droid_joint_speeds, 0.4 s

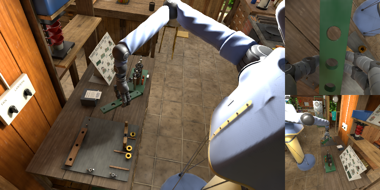R joints 97 38 -112 108 -69 4 14, 708 -177 202, -5 7 -100, -81 58 8, 45, tips 0 -35 176, 15 32 178, -15 33 178. Torso joints 902. Base. Camera 396 560 1116, 16 -67 -73, -95 -31 7

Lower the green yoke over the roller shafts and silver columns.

[0.14, 0.36, -0.10, 0.02, -0.02, 0.03, -0.78, 0.80, 0.000, 0.000, 0.000, 0.000, 0.000, 0.000, 0.000, 0.000, 0.000, -0.005, 0.000, 0.000, 0.000]
